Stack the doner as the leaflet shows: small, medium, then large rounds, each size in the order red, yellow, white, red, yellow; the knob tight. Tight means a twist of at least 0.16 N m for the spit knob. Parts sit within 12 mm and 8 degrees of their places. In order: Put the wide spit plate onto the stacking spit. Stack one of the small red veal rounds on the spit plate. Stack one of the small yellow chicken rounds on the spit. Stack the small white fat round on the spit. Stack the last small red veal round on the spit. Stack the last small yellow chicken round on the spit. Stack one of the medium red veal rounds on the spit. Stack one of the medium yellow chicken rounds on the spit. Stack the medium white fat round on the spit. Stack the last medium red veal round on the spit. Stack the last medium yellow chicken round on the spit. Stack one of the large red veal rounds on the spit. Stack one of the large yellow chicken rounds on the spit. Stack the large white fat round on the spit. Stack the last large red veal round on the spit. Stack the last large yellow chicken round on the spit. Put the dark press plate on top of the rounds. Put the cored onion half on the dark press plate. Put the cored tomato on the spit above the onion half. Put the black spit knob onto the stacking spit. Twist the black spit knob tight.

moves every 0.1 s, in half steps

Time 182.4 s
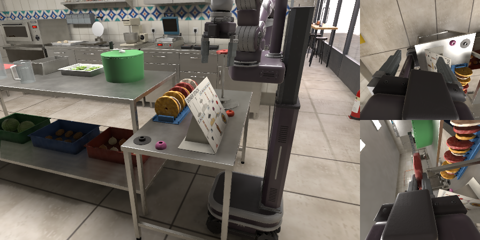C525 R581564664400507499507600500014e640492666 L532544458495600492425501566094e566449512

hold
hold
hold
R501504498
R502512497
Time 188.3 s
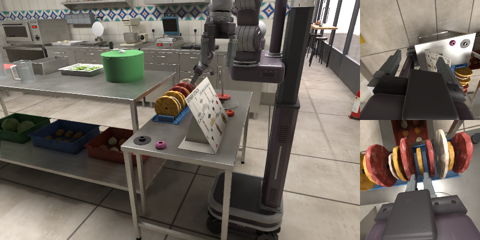C525 R518617669451585517533500594020e555500652 L532544458495600492425501566094e566449512

R489522512500498500500
R479540513
R472552512
R469554510
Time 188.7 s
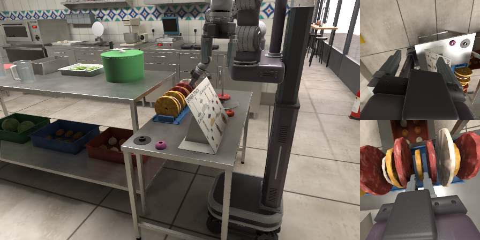C525 R513627672451585516532500595020e552509654 L532544458495600492425501566094e566449512

R472548509
R479538509
R485528505
R492514502
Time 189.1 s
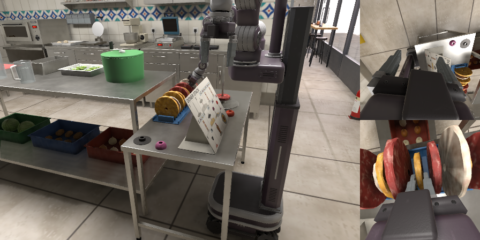C525 R508635674451586516532500595020e549518655 L531544458495600492425501566094e566449512

R497504501500502500480
hold
hold
hold
R503492499
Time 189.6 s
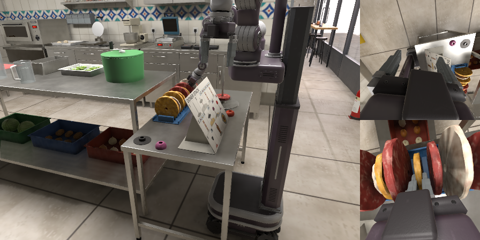C525 R508635674451586517533500595015e548519654 L531544458495600492425501566094e566449512

R503462499
R503424499502500501500
R514394496501498505500
R528376491503498511500
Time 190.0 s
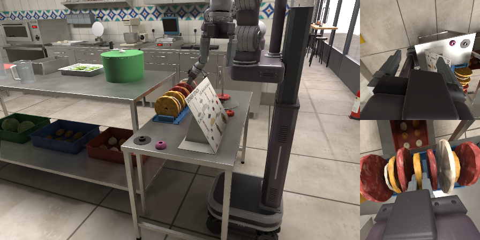C525 R509621673450585517532500595015e551505653 L531544458495600492425501566094e566449512

R540374486504500514500
R548378484504500516500
R557384482505500519500
R563386479504500521500
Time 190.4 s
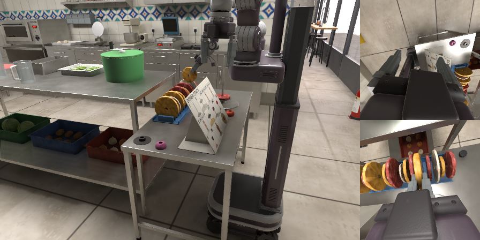C525 R519595670440577521532500595015e565483647 L532544458495600492425501566094e566449512

R570394476491506527500
R575406474474512536500
R573424478459514539500
R572436484450516538500
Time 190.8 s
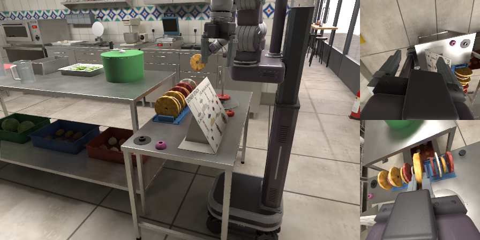C525 R535574664424564515537523590015e585470646 L532544458495600492425501566094e566449512

R572444491446518538500
R573448494444516537500
R576456496442516536500
R579460499441516535500
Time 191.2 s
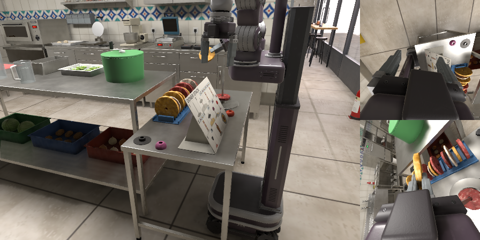C525 R552564663411545503535565567015e604469654 L532544458495600492425501566094e566449512

R583466500441514535500
R585472501441514535500
R587488502441514535500
R581508503443512531500
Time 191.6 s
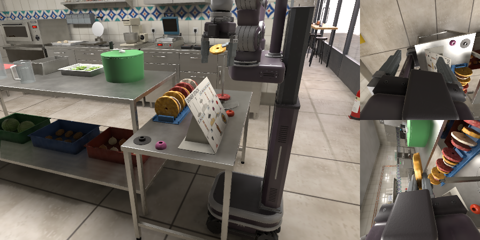C525 R571558663402521498520594528015e627478661 L532544458495600492425501566094e566449512

R562526504451508525500
R539534504465506517500
R517522503481504510500
R503508499
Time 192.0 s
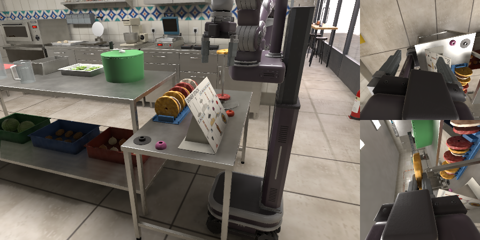C525 R581564664400507499507600501015e640492665 L532544458495600492425501566094e566449512

hold
hold
R497506498
R496514500
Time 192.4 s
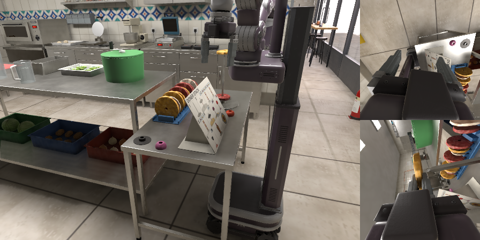C525 R581565663400507499507600500015e640493665 L532544458495600492425501566094e566449512

R497530501
R498550499
R498582499
R500610500
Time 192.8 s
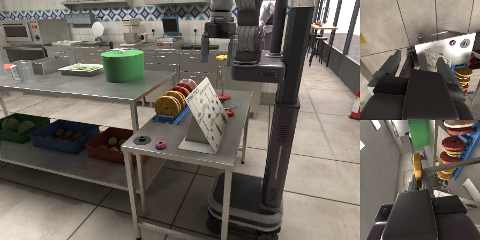C525 R580576663400506499506600500015e642505670 L532544458495600492425501566094e566449512

R498628499
R498634499
R498636499
R498636496
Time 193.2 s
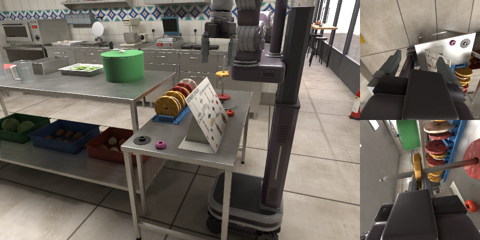C525 R581605664400506498505600500015e644535672 L532544458495600492425501566094e566449512

R498632496
R498622499
R498600499
R498570499499502497510
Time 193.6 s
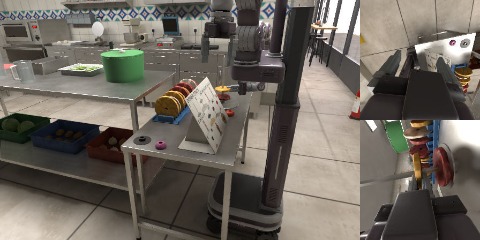C525 R581631664400505499505600500015e641560668 L532544458495600492425501566094e566449512

R499536497499500497506
R498514499
R498504499499500497500
hold
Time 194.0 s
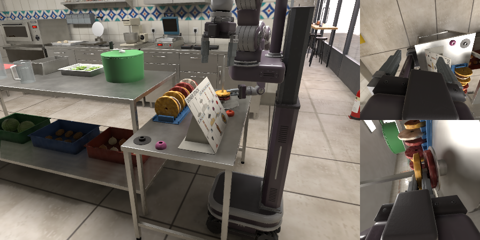C525 R581636664400506499506600500015e640565666 L532544458495600492425501566094e566449512

hold
hold
hold
hold
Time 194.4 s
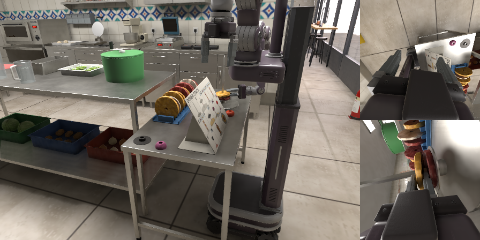C525 R581636663400507499507600500021e640564666 L532544458495600492425501566094e566449512

R528496500
R552488502501500498500
R547456518508496493500
R527422534515490486500
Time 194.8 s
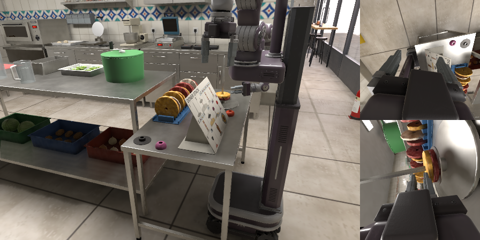C525 R589630666401511498511599504021e646559665 L532544458494600492425501566094e566449512

R494400543521486480500
R462390542522486478500
R443390539525486477500
R434390534525486477497
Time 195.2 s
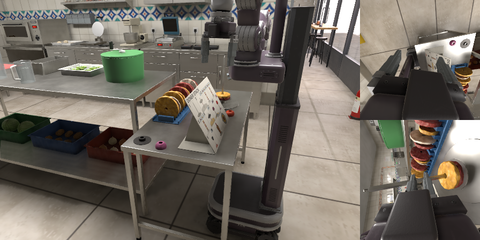C525 R582610674404527492525595520021e638526677 L532544458495600492425501566094e566449512

R429392523526488478500
R424392516529488478500
R415396506532488477500
R409406494533488475500
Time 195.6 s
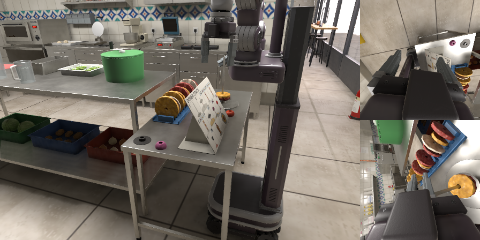C525 R563585678413549493541580544018e616493674 L532544458495600492425501566094e566449512

R400420477536488474500
R396442460539486476497
R395482446541484477500
R398524436540482479500
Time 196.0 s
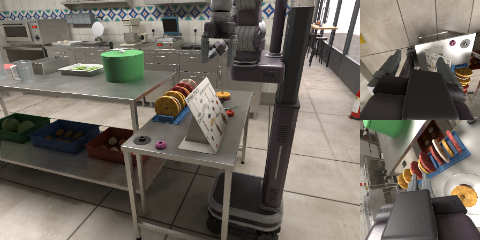C525 R540577669424565501548555569015e592473657 L532544458495600492425501566094e566449512

R410560436539480481500
R424584440536480482500e390552474
R436600440535480483500e387574472 Le500502500
R445608440535482483500
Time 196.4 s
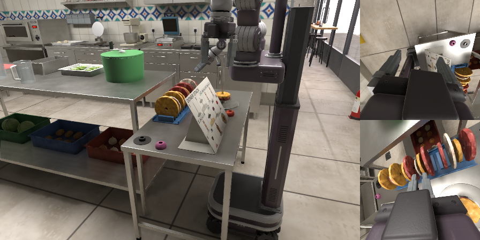C525 R523597656432573509542528586015e568483650 L532544458495600492425501566094e566449512

R451608441535484483500
R457604443534484485500
R470584452529486489500
R482562464521490491500
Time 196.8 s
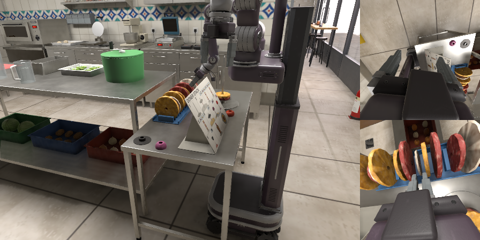C525 R514617645438576519534504594015e549503637 L531544458495600492425501566094e566449512

R490532481512496495500
R500510493
hold
R503500499
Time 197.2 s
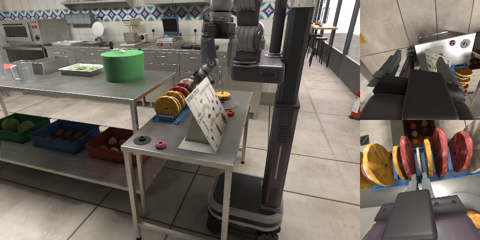C525 R513620644439576521533500594015e545507633 L532544458495600492425501566094e566449512

R500502500
R491508504
R482518508
R471534511
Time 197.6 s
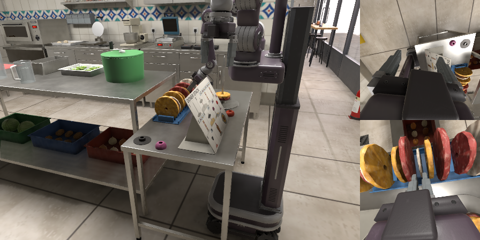C525 R510623645439577521533500594015e544509633 L532544458495600492425501566094e566449512

R464546514
R464546514
R467542513
R473534510
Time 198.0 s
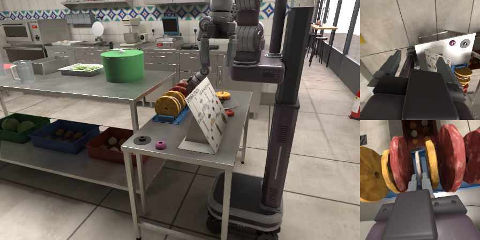C525 R502633648439577521533500594015e541519634 L531544458495600492425501566094e566449512

R483524506
R491512504
R496502502500500500485
hold
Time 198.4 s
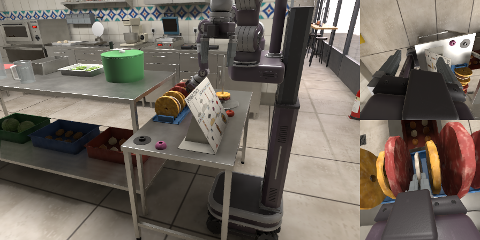C525 R500636648439577521533500594008e540523634 L531544458495600492425501566094e566449512

hold
hold
R502492501
R502462501
R504426500
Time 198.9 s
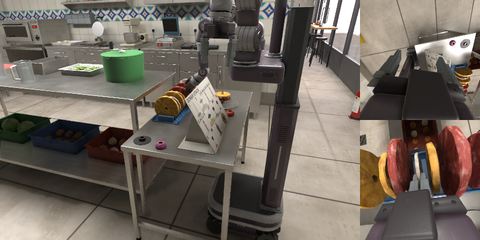C525 R500633648439577521533500594008e540520634 L531544458495600492425501566094e566449512

R512396495502500504500
R523380492503500506500
R534376490502500508500
R542378487503500511500
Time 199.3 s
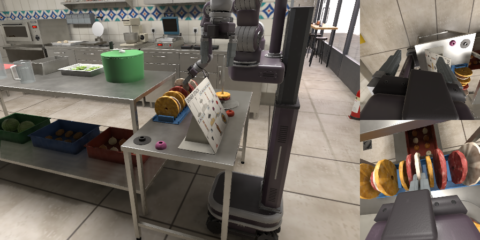C525 R505608647437574522533500594008e548497631 L531544458495600492425501566094e566449512

R552382486498500515500
R557388489492500518500
R563400507476504525500
R567414525460510530500
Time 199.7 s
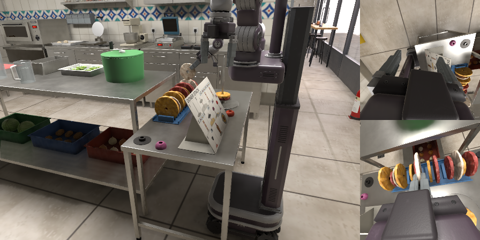C525 R517584645427566518533512594008e565478632 L532544458495600492425501566094e566449512

R569426533453512529500
R570436536452512528500
R573440538451514529500
R580440537448514530500
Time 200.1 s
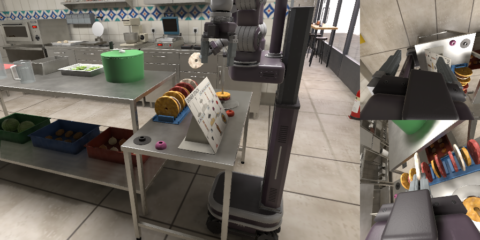C525 R533570652415553504535550579008e586471645 L532544458495600492425501566094e566449512

R590446536445516531500
R602454536443516531500
R612464530442516533500
R615476525443516531500
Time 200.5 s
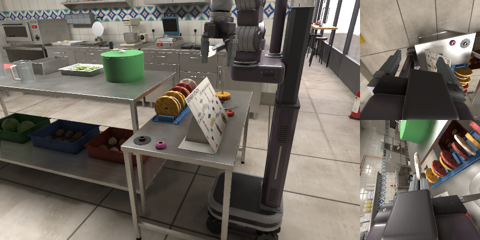C525 R555560660406533496527584547008e610473656 L532544458495600492425501566094e566449512

R614492519441516530500
R605510514444514530500
R577526510455512525500
R549534507468508516500
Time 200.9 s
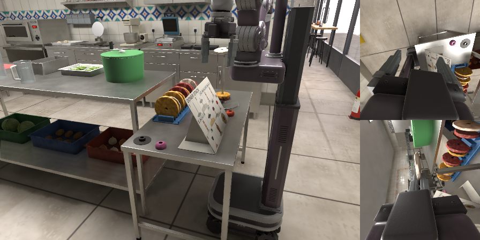C525 R578561663401511498510599508008e635487663 L532544458495600492425501566094e566449512

R520524505482504508500
hold
hold
hold
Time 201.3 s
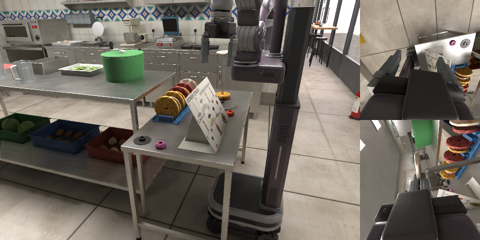C525 R581565664400507499507600500008e639493664 L532544458495600492425501566094e566449512

R501508498
R501520498
R500534500
R497550501
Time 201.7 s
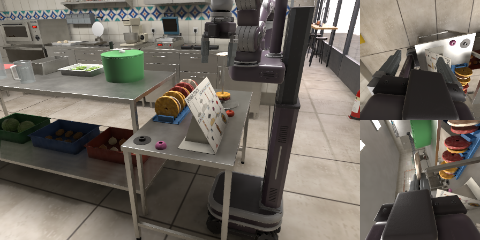C525 R581569663400507499507600500008e640497666 L532544458495600492425501566094e566449512

R497578501
R498604499
R498620499
R498626499
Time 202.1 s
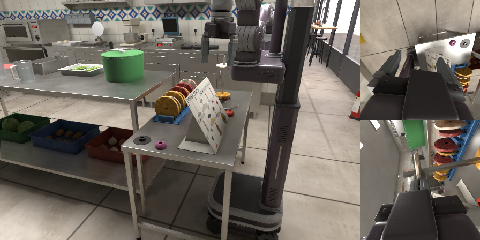C525 R581590663400506498506600500008e643519671 L532544458495600492425501566094e566449512

R498628499
R498630499
R498626499
R498616499
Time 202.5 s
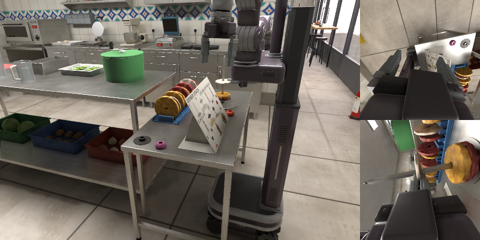C525 R581618663400506498505600500008e643547670 L532544458495600492425501566094e566449512

R498590499
R498562499499502497510
R498534499499502497506
R498514499
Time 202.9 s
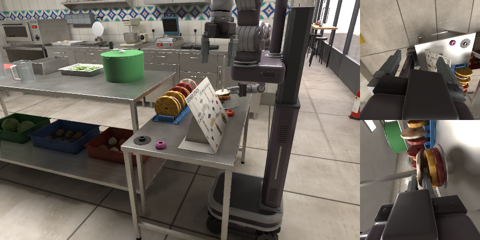C525 R581633663400506499506600500014e641561666 L532544458495600492425501566094e566449512

hold
hold
hold
hold
hold
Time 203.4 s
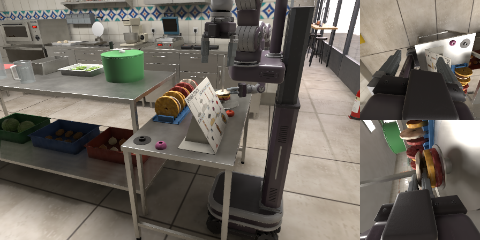C525 R581633663400507499507600500014e641561666 L532544458495600492425501566094e566449512

R527498502
R551490504501498498500
R548460516507494492500
R529430533512490484500
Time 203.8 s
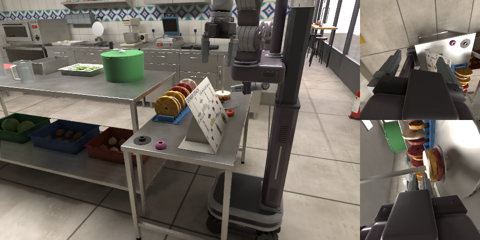C525 R590628666401511497511599503014e646556666 L532544458494600492425501566094e566449512

R494410543515488478500
R461400544518486476500
R440394539519486474500
R431396532519486474500
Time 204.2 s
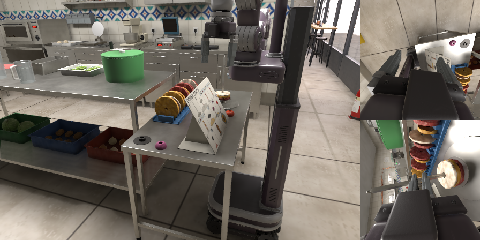C525 R581606675405531491529594518014e637524676 L532544458495600492425501566094e566449512

R422400522521488475500
R419404513521488475503
R413408503522488474500
R406414492524488475500
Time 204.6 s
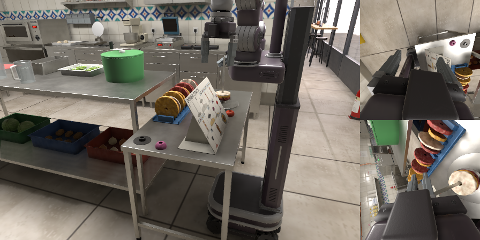C525 R565589678414549490544583533017e614493673 L532544458495600492425501566094e566449512

R400428477528488475500
R394444464528488475500
R395474446527490477500
R398502429525490477500
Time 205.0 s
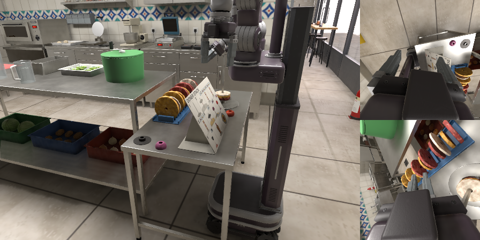C525 R540578669427568497556563555017e591473656 L532544458495600492425501566094e566449512

R407524416522488478503
R416536410520488477500
R425542406520488477500
R429546403520486477500
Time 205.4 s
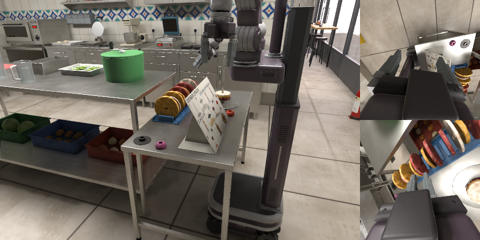C525 R521586650440580502560543568020e572473639 L532544458495600492425501566094e566449512

R433548401517486478500
R435548400516486477500
R435548397512482475500
R433546396509480473500
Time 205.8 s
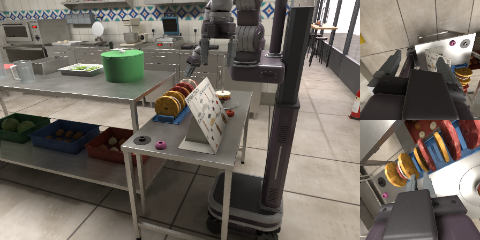C525 R505597628455589506558524578020e557480621 L532544458495600492425501566094e566449512

R434542399504476472500
R435542397500472472500
R435546400505468475500
R442550404512466479500
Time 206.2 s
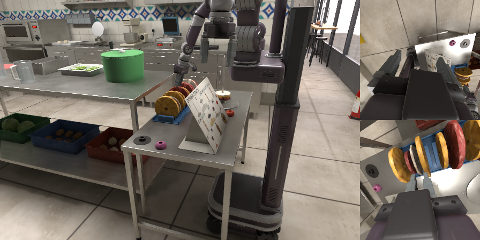C525 R491607607474596502543510590020e544491609 L531544458495600492425501566094e566449512

R457542427517472487500
R476530454515482497500
R490516478509490501500
hold
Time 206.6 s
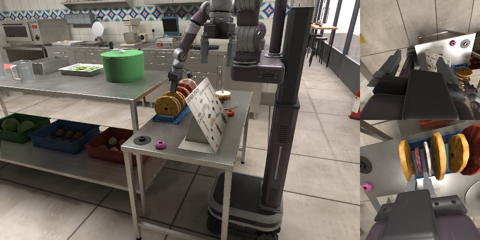C525 R485613598477597509533499594020e539501600 L531544458495600492425501566094e566449512

hold
hold
hold
hold
